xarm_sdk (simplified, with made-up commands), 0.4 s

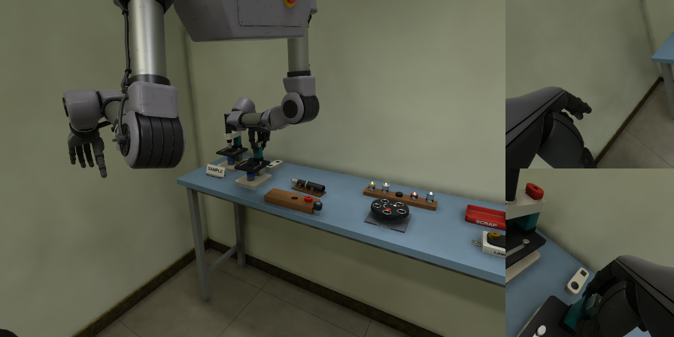R 328 -350 145, -1 -1 -100, 18 -98 0, 27, tips 15 25 124, 22 68 126, 5 67 126, -12 43 55, -28 40 50. L 331 300 255, 0 -1 -100, -99 14 -1, 96, tips 15 12 123, 26 -105 124, 5 -106 125, -16 -106 122, -40 -102 103. Base. Camera -570 548 561, 67 -64 -37, -70 -71 -4
right.set_servo_cartesian([328.3, -349.8, 145.1, 179.7, 0.5, 10.5])
right.set_gripper_position(241)
right.move_thumb(14.8, 25.1, 124.4)
right.move_index(22.3, 67.5, 125.8)
right.move_middle(5.0, 67.1, 125.8)
right.move_ring(-11.8, 42.9, 55.3)
right.move_little(-27.8, 40.4, 50.4)
left.set_servo_cartesian([330.6, 300.0, 255.4, -179.6, -0.7, -97.8])
left.set_gripper_position(850)
left.move_thumb(15.0, 12.0, 123.1)
left.move_index(25.9, -105.4, 124.4)
left.move_middle(5.0, -106.2, 125.3)
left.move_ring(-16.1, -106.3, 121.7)
left.move_little(-39.7, -102.0, 103.2)
base.move(0.0, 0.0, 0.0)

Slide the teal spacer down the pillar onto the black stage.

right.set_servo_cartesian([328.1, -348.6, 144.1, 179.9, 0.5, 10.5])
right.set_gripper_position(351)
right.move_thumb(15.3, 18.9, 124.4)
right.move_index(23.4, 76.0, 124.8)
right.move_middle(5.0, 75.6, 124.8)
right.move_ring(-11.8, 40.9, 60.3)
right.move_little(-27.8, 39.4, 54.4)
left.set_servo_cartesian([330.5, 300.6, 255.7, -179.6, -0.7, -97.8])
base.move(0.0, 0.2, 0.0)
